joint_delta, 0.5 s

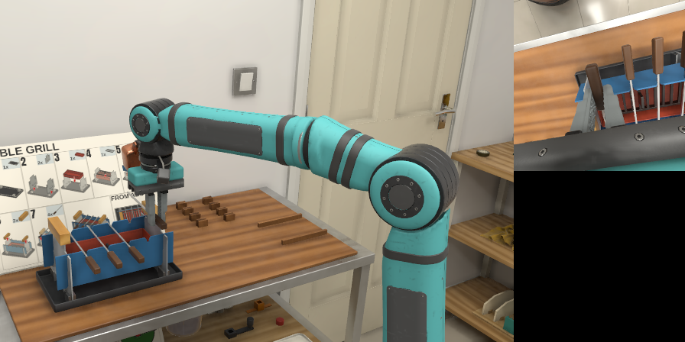R joints -28 2 93 0 86 25, 609 286 189, 0 -1 -100, -5 100 -1, 13. Camera -498 699 742, 81 -48 -35, -50 -87 6

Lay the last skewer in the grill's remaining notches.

R494504544503450507487
